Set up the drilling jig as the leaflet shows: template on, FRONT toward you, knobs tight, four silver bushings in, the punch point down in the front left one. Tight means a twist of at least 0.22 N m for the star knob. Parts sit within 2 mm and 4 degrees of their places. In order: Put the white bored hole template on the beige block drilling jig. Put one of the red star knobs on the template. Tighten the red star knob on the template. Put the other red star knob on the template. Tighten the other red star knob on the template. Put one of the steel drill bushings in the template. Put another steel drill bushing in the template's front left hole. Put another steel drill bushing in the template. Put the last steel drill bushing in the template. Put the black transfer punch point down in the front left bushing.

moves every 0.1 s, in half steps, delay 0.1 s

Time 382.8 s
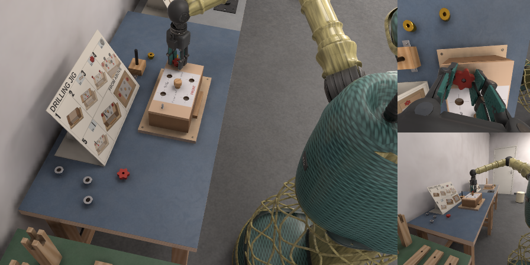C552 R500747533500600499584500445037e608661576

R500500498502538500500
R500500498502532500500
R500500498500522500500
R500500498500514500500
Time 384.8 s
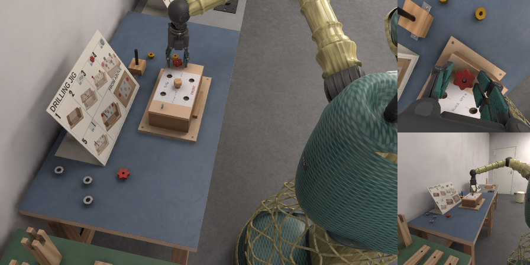C552 R499747533499600499599501514054e608663576

hold
R500498498500500500500
hold
R500498498500500500460
R500498498500500500460
R500498498500500500460
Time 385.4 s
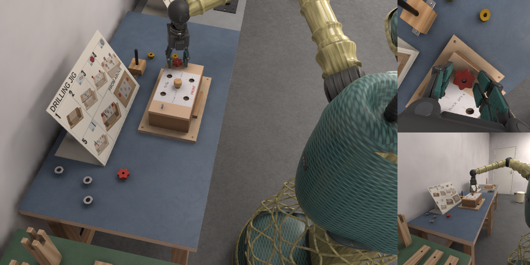C552 R499747533500600499599501517053e608664577

R500498498500500500461
R500498498500502500500
R500498498502512500500
R500498498500522500500
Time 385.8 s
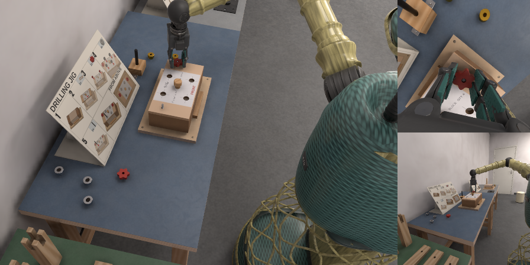C552 R500747533500600499599500517037e608663577

R500498498500532500500
R500498498502536500500e500500500
R500498498502532500500
R500498498500524500500
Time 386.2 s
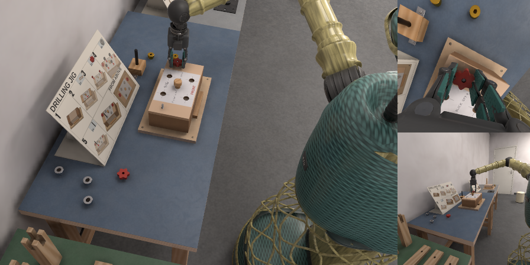C552 R500747533500600499600500496037e608663576

R500498498500514500500
R500498498500508500500
hold
hold
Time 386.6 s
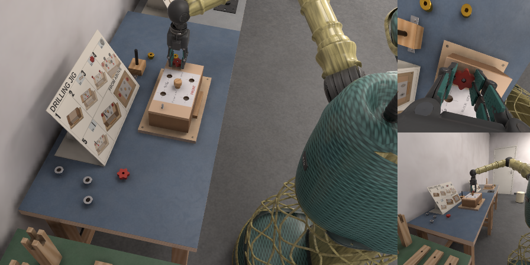C552 R500747533500600499599500483037e608663576

R500498498500512500500
R500498498500524500500
R500498498502532500500
R500498498502536500500
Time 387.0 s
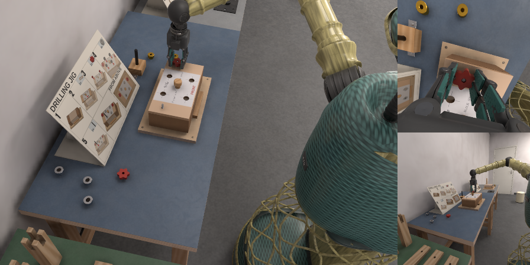C552 R500747533500600499597500474037e608662576

R500498498500532500500
R500498498500524500500e498500500
R500498498502514500500
R500498498502508500500
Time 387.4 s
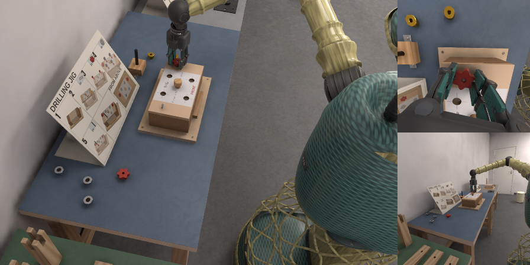C552 R500747533500600499588500453037e608661576

hold
R500498498500502500500
hold
hold
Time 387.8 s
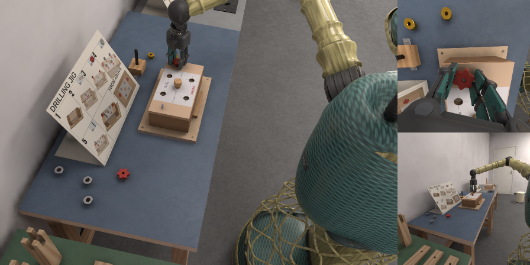C552 R500747533500600499586500450037e608661576

R500498498502512500500
R500498498502522500500
R500498498500532500500
R500498498500538500500e498496498
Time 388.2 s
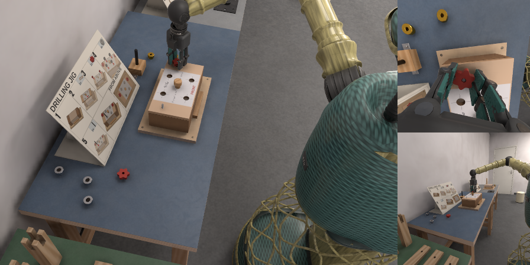C552 R500747533500600499580500441037e608660576

R500498498502532500500
R500498498502522500500
R500498498500514500500
R500498498502510500500
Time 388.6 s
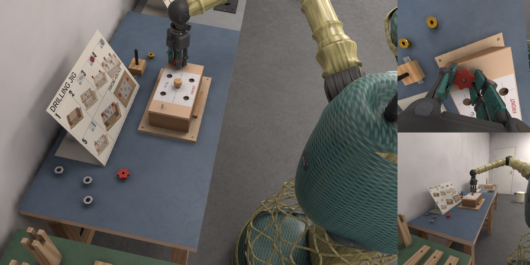C552 R500747533500600499566500425037e608659575

hold
hold
R500498498500500500516
hold
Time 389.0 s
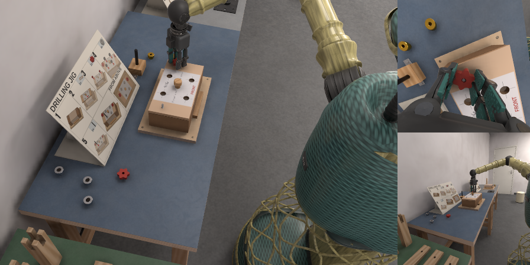C552 R500747533500600499564500423037e608659575

hold
hold
R500500500502494500500
R500500500502462500500e501512504
